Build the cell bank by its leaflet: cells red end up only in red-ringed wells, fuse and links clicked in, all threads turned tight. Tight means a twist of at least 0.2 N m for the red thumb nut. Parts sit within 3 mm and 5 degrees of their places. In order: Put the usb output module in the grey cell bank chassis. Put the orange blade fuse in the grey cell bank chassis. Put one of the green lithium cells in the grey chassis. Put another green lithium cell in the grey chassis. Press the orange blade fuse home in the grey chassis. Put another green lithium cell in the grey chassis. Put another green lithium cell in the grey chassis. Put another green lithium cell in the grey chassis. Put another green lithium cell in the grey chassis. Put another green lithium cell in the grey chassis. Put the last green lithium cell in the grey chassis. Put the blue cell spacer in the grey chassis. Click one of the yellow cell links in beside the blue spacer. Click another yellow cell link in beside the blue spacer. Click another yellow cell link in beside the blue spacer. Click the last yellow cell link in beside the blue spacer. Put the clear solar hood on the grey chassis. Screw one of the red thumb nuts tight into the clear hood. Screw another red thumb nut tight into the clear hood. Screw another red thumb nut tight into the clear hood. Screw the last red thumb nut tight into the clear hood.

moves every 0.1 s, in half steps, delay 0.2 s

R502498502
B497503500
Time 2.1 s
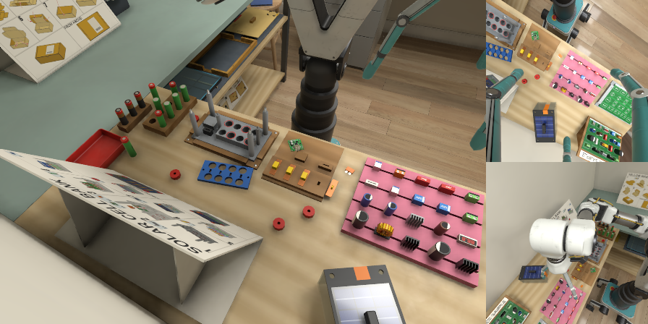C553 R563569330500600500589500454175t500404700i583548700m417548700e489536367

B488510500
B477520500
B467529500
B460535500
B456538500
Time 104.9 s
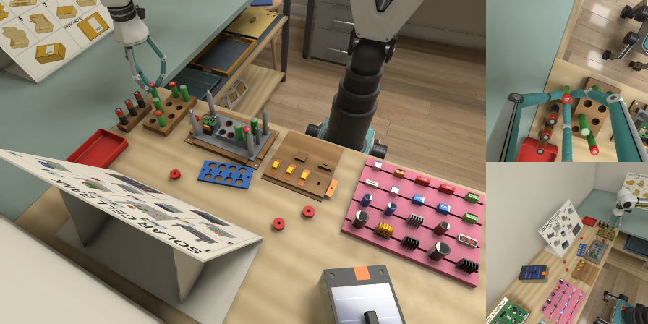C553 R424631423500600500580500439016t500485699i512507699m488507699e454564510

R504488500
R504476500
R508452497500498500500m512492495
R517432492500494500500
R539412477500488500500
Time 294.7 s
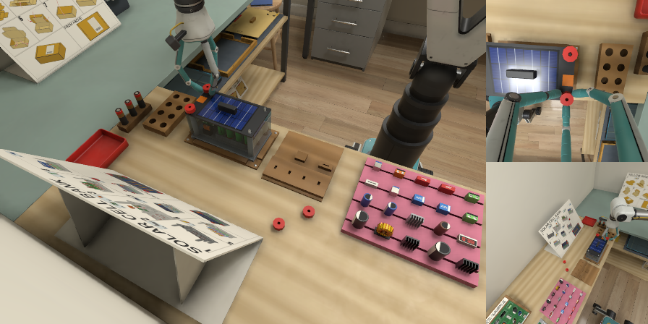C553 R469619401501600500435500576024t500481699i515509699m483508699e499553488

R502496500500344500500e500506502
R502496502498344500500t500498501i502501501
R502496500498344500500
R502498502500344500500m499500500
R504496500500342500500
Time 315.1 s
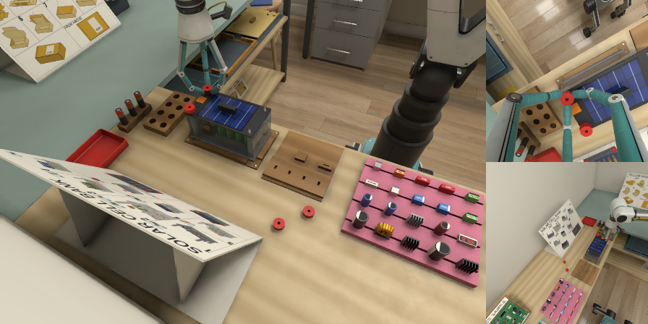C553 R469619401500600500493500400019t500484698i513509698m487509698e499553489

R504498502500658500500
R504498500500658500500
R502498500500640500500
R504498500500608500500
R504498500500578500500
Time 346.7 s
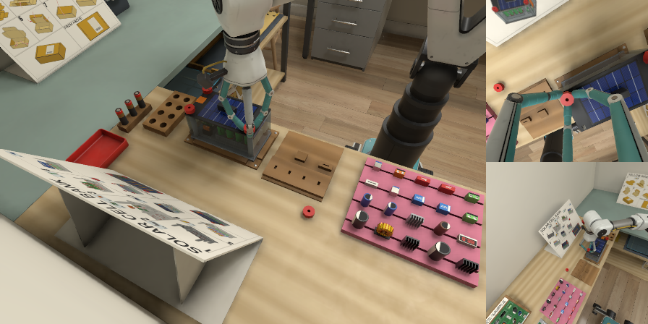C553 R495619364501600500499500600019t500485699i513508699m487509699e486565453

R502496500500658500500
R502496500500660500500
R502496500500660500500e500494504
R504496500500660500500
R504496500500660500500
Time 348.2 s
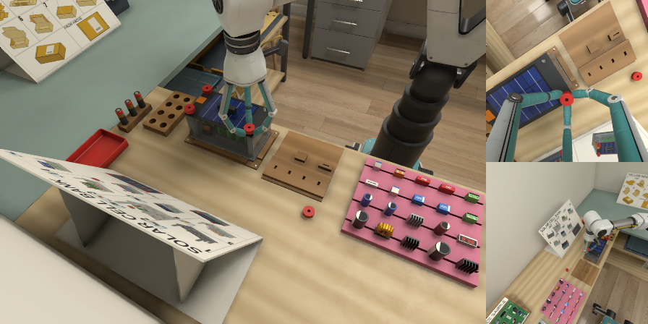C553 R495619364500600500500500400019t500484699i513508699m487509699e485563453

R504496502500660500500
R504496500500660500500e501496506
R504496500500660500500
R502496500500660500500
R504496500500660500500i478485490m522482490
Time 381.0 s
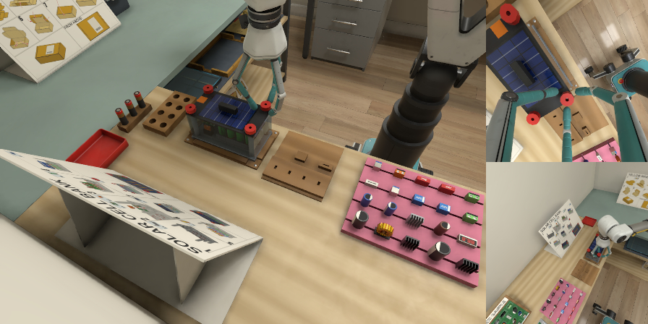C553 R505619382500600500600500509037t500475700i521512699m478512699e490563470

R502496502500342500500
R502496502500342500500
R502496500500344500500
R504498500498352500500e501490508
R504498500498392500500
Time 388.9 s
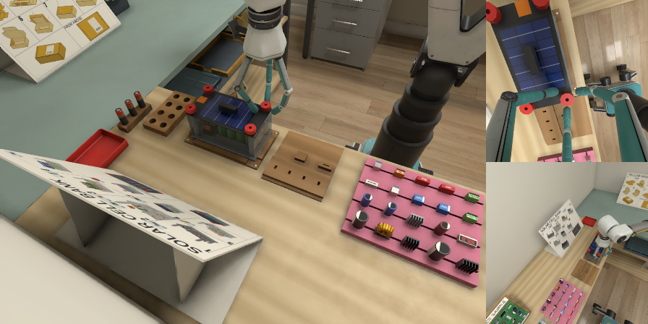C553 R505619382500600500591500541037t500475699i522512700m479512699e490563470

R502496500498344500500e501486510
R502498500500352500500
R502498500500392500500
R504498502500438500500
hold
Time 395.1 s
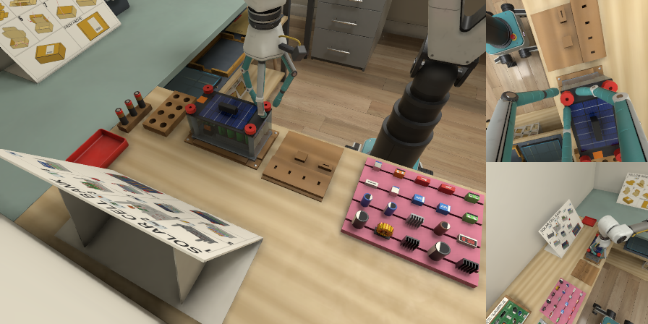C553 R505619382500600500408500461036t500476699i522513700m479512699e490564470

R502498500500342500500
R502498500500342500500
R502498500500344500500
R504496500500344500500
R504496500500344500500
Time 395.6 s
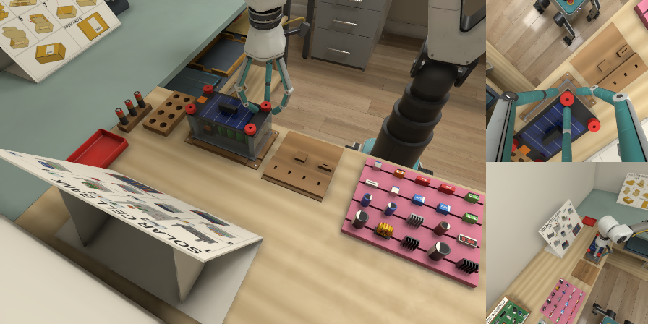C553 R506619382500600500481500402037t500476699i522513700m478512699e490564470

R504498500500342500500
R502498500500342500500
R502498500500342500500
R502496500500344500500
R504496500500344500500
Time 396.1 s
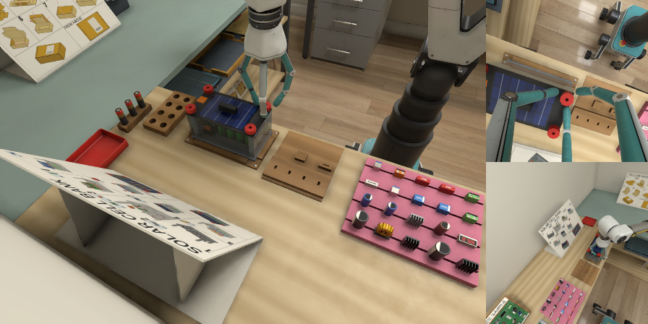C553 R506619382500600500585500447037t500476699i522513700m478512699e490564470

R504496500500344500500
R504498500500342500500
R504498500500342500500
R502498500500342500500
R502498500498344500500
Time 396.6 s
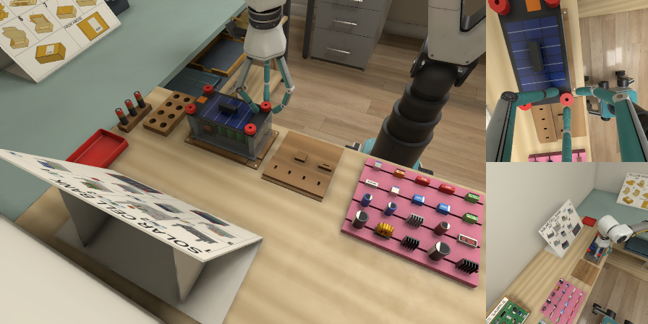C553 R506619382500600500586500551037t500476699i522513700m478512699e490565470

R502498500498344500500e503486510
R504498500498352500500
R504498500500392500500
R504498500500438500500
hold
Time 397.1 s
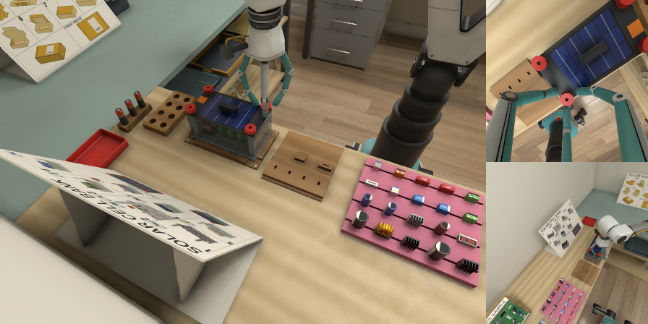C553 R506619382500600500498500600037t500476699i522513700m478512699e490564470

hold
hold
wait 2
Rt500504500i495497500m504498500
Rt500510500i491494500m509495500
Rt500504499i494496498m506497498
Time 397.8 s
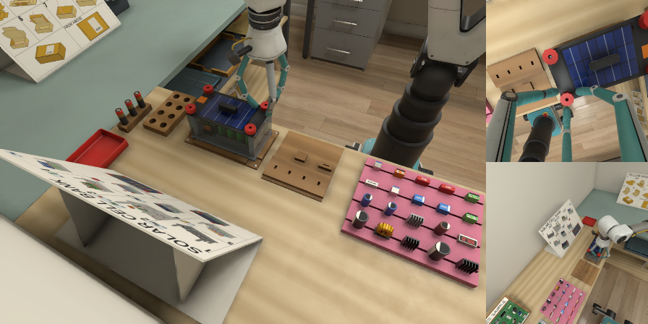C553 R506619382500600500480500598037t500476699i522513700m478512699e490564470

Rt500500501i499499500m501500500
Rt500503499i495497498m504498499
Rt500511497i486492496m514492496
Rt500518494i477487491m522487492
Rt500513496i483490494m516491494
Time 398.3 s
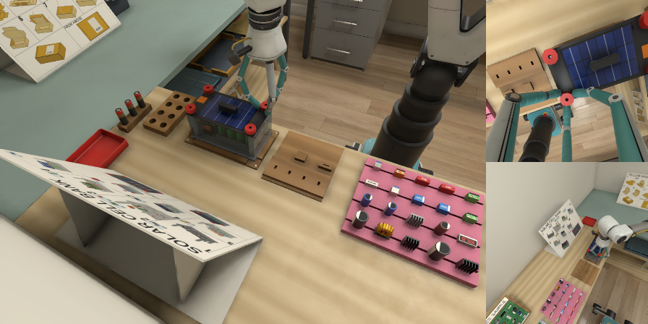C553 R506619382500600500480500598022t500482699i515508699m485509699e490564470

R502496500500526500500m516492494
R502496500500574500500i483490493
R502496500500618500500t500513496i482490493m517491494
R502496500500644502500i481490493
R502496500500654502500i481489492m518491493
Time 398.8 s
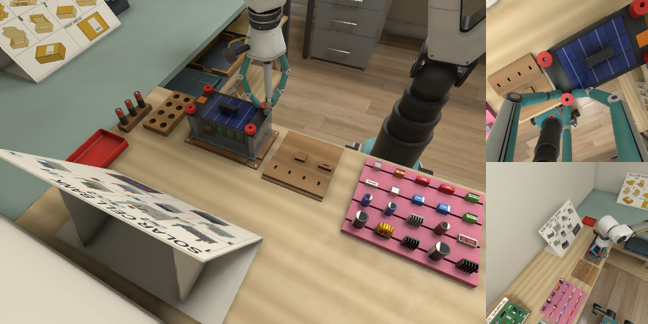C553 R506619382501600500493500600020t500484698i514508699m486508699e490564470

R502496500500658502500t500515495i479489491m519490492
R502496500500658500500t500516495i477487490m522488491
R502496500500658500500t500517494i476486489m523487490
R502496500500660500500
R504498500500660500500
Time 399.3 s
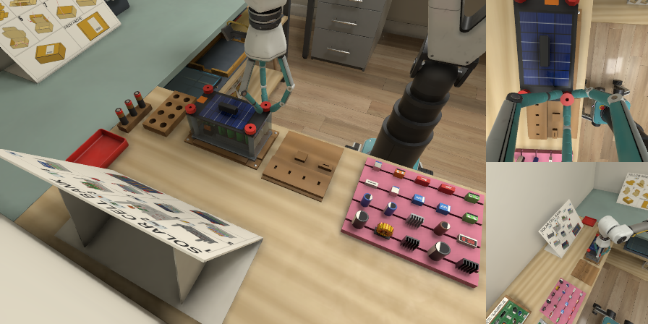C553 R506619382500600500582500557019t500484698i514508699m486508699e490564470

R504496502500660500500
R504496502500660500500
R504496500500660500500
R504496500500660500500
R504496500500658500500
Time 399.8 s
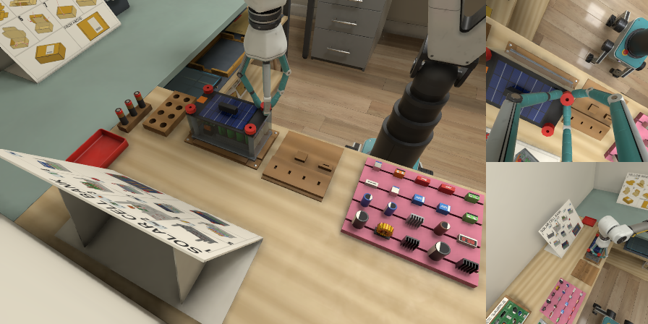C553 R505619382500600500582500442019t500484698i514508699m486508699e490564471

R504496500500658500500
R504496500500660500500
R504496500500660500500
R504496500500660500500
R504496500500660500500
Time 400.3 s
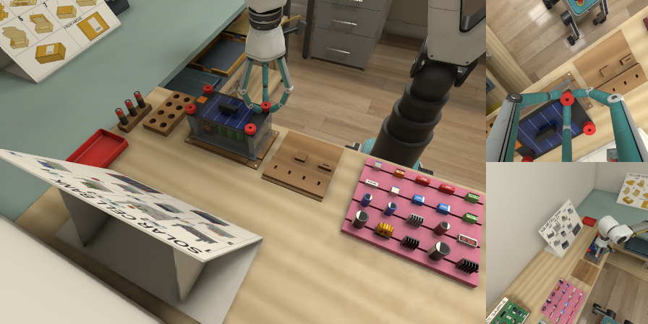C553 R505619382500600500485500401019t500484698i514508699m486508699e490564470

R504496500500660500500i475487489m523488490e501488506
R504496500500660500500
R504496500500660500500
R502496500500660500500
R502496500500660500500
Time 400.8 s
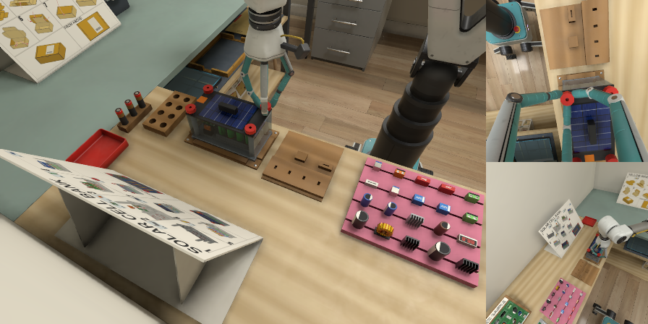C553 R506619382500600500405500469019t500484698i514508699m486508699e490564470

R502496500500660500500
R502496500500632500500
R502496500500586500500
hold
hold
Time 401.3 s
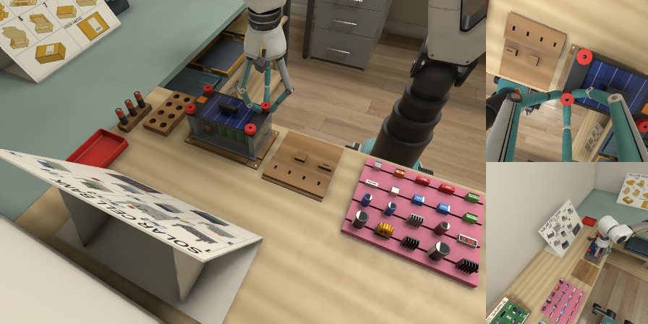C553 R506620382501600500425500566019t500484698i514508699m486508699e490563470

Rt500516495i475486489m524489490
hold
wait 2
R502496500500490502500t500512496i481490492m518492493
R502496500500474502500t500504499i493496498m506497498
R502494500500434500500t500499500i501500500m500501500
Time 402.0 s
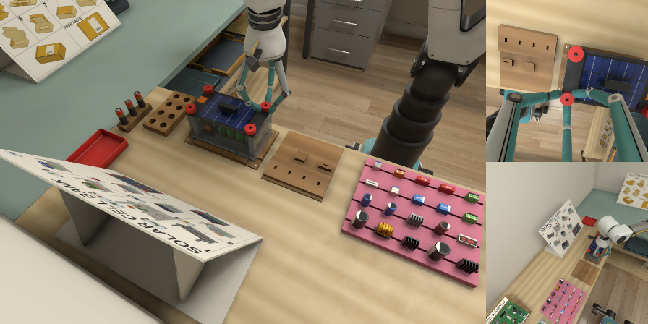C553 R506619382501600500433500575019t500484698i514508699m487508699e490563470

R502494500500394500500t500499500i501500500m499501500
R504494500500364500500t500499500i502501500m499502500
R504496500500350500500t500498500i502501500
R504496500500346500500t500495500i506503500m496503500
R504498500500344500500t500493500m495503500
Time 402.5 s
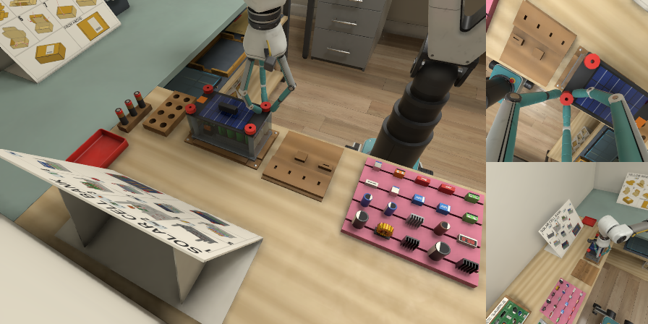C553 R505619382500600500406500534024t500482699i515509699m484509699e490564470

R504498500500344500500t500496500
R504498500500344500500
R502496500500344500500
R502496500500342500500
R502496500500342500500m499500500
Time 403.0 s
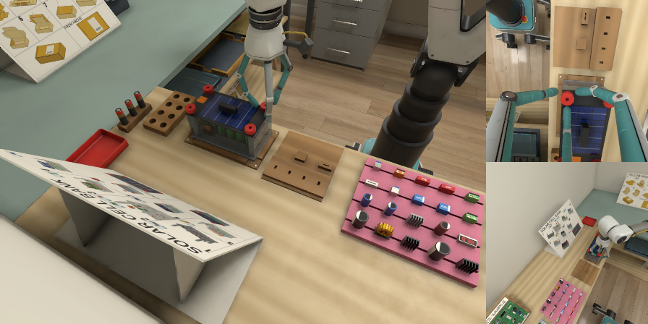C553 R506619382500600500425500434036t500475699i521512699m479512699e490564470

R504498500500342500500
R504498500500344500500
R504498500500344500500
R504496500500344500500
R502496500500342500500
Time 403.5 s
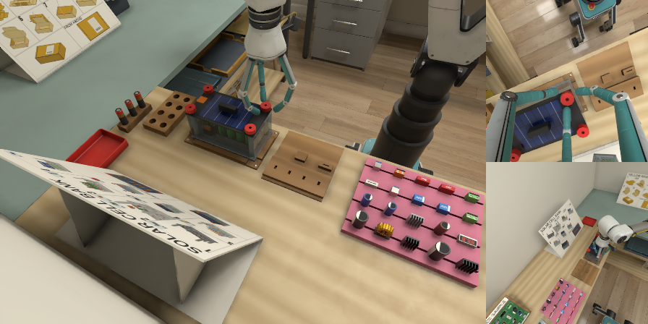C553 R505619382500600500524500403037t500475699i521512699m478512699e490564470

R502496500500342500500
R504498500500344500500
R504498500500344502500
R504498500500344502500e501490508
R502496500500342500500
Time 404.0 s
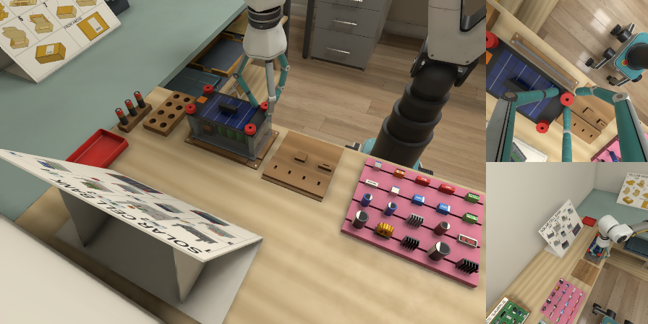C553 R505619382501600500597499477037t500475699i521512699m478512699e490564470

R502496500500342500500
R502498500500342500500
R504498500500344500500
R504498500500344500500
R504498500500352500500
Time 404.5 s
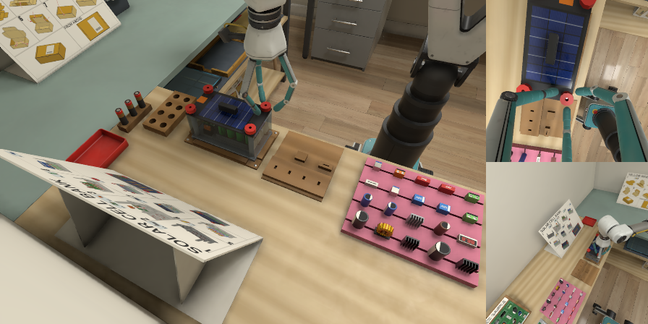C553 R505619382500600500565500576037t500475699i521512699m478512699e490564470

R502498500498392500500
R502498500500438500500
R502498500500474500500
hold
hold
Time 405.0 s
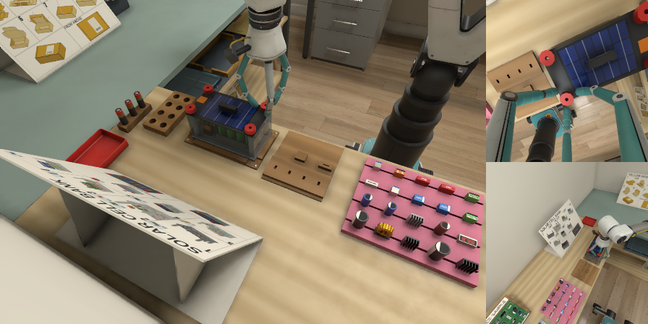C553 R505619382500600500487500599037t500475699i521512699m478512699e490564470

R504498500
Rt500504500i495497500m504498500
Rt500510500i491495500m509495500
Rt500502500i497498499m503498499
Rt500508498i489494496m511494497
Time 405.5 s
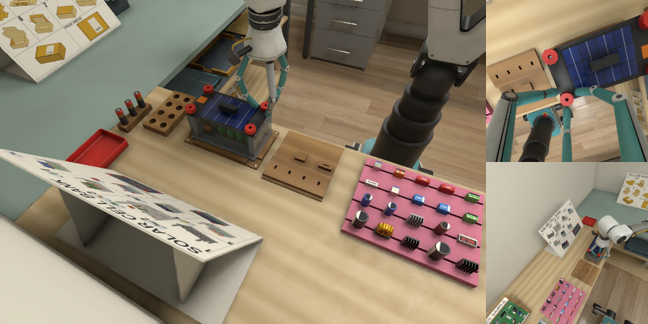C553 R505619382500600500480500598032t500478699i519511699m480511699e490564470

Rt500502499i496498499m503498499
Rt500510498i488493497m512493497
Rt500516495i480488492m520489492
Rt500518494i476486490m524487490
R502496500500526500500
R504496500500570500500m522486491
R504496500500612500500
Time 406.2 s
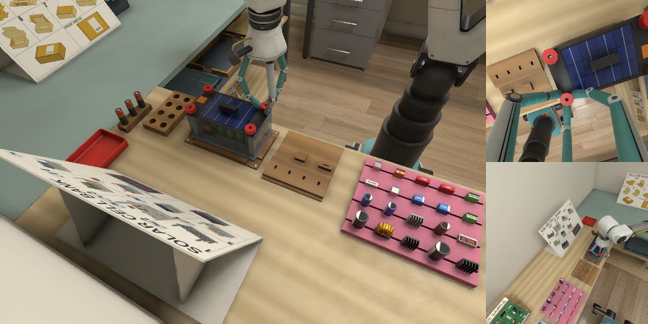C553 R505619382500600500480500598019t500484698i513508699m486509698e490564470

R504498500500638500500m521485491
R502498500500648500500
R502498500500652502500
R502498500500654502500
R502498500500654502500
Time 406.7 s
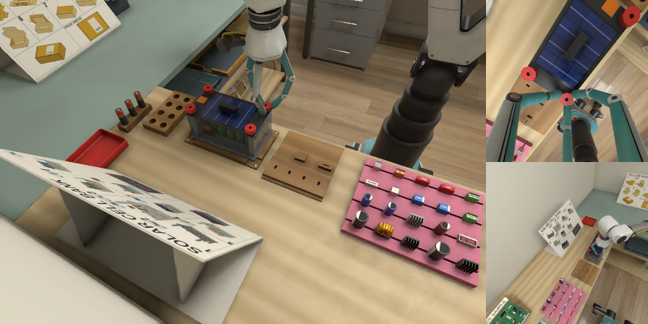C553 R506619382501600500548500588019t500484698i513508699m487509698e490564470

R502498500500654500500
R502498500500654500500
R502498500500654500500
R502498500500654500500
R502498500500654500500
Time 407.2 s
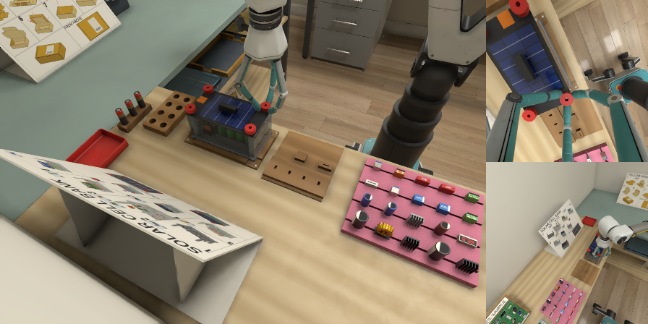C553 R506619382500600500600500500019t500484698i513508699m486509699e490564470

R502498500500654500500
R502498500500654500500
R502498502500652500500
R502498502500652500500
R502498502500654500500
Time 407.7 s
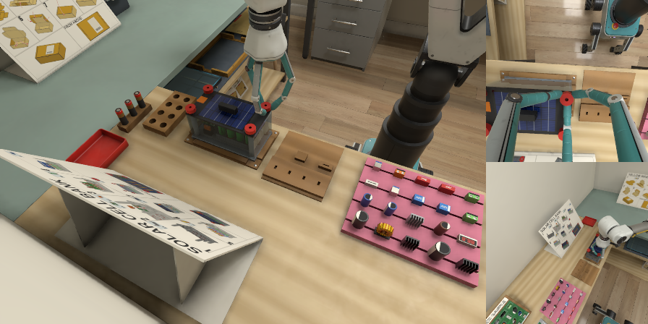C553 R506620382500600500549500413019t500484698i513508699m486509699e490564470

R502498500500654500500e500488504
R504498500500654500500i478485489m521484490
R504498502500636500500
R504498502500606500500
R504498502500578500500
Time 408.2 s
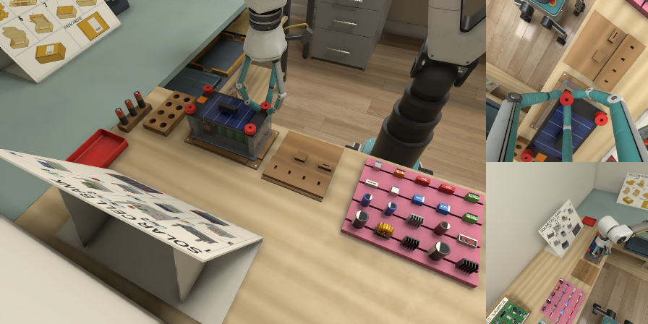C553 R505620382500600500457500410019t500484698i513508699m486509699e490564470

R504498500500560500500
R504498500500554500500
R504498500500550500500
R504498500500550500500
R504498500500550500500i476488490
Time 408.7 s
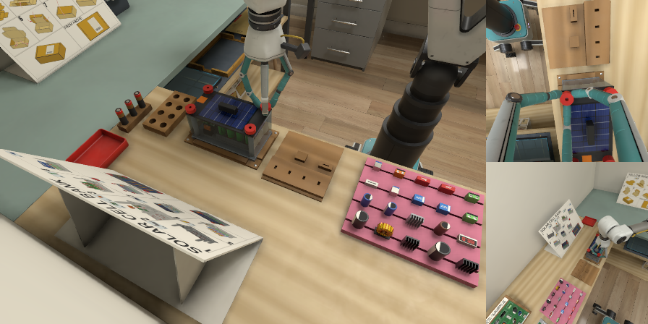C553 R505620382500600500409500459019t500484698i514507698m486508698e490563470

R504498500500550500500
R504498499500550500500i474489490m519484491
R504498499500542500500
Ri472492490m516483492
hold
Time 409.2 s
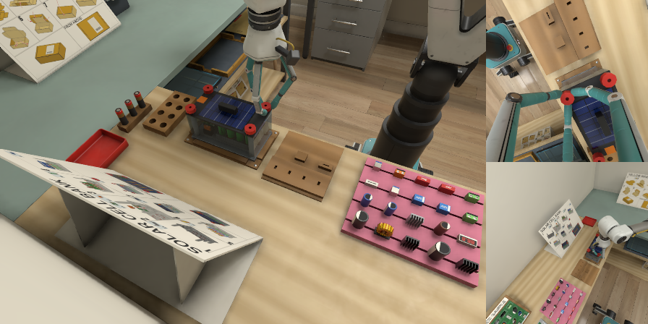C553 R505620382500600500400500493019t500484698i516505699m489509698e490563471

Ri471493489m516482491
hold
R504498499500502500500
Ri471493489m515481491
hold
